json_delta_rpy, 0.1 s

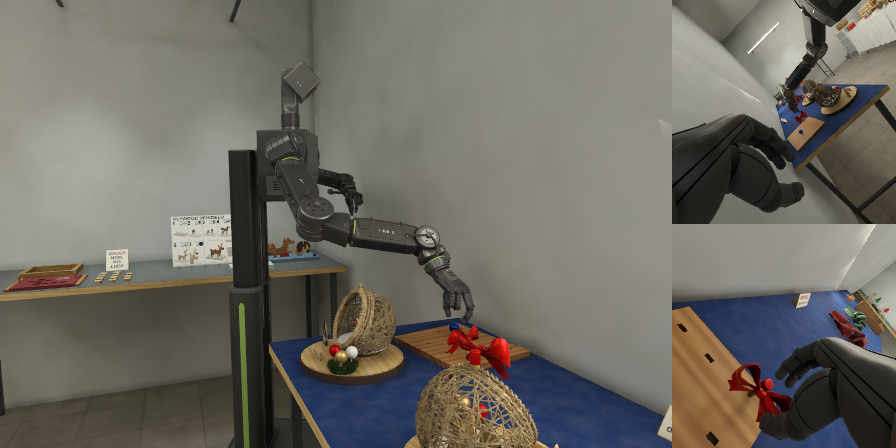R 552 -465 125, 0 -1 -100, 68 -73 1, 37, tips 13 14 105, 20 64 105, 5 65 105, -8 33 56, -17 33 50. L 243 332 327, 14 -39 -91, -31 85 -42, 22, tips 12 -22 104, 20 -56 106, 5 -57 105, -8 -34 56, -18 -33 50. Base. Camera 372 -1632 473, -10 99 -10, 99 10 -2

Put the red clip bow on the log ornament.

{"right": {"position": {"x": 2.6, "y": -2.5, "z": -5.9}, "rotation": {"roll": -0.1, "pitch": -0.2, "yaw": -0.7}}, "left": {"grip": 0.28}}
